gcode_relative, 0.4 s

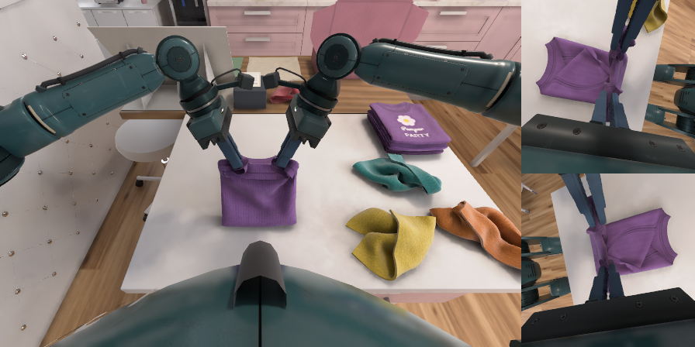R 443 -46 951, -17 37 -91, 98 1 -18, 6. L 442 50 950, -17 -38 -91, -98 0 19, 8. Base. Head 0 49. Camera 107 0 1289, 66 0 -75, 0 -100 0

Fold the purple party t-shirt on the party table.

T1 G91 G1 X51.2 Y1.3 Z-38.4 A0.1 B3.8 C0.4 S7.2
T2 G91 G1 X51.4 Y0.9 Z-39.2 A-0.1 B3.3 C-0.4 S7.6
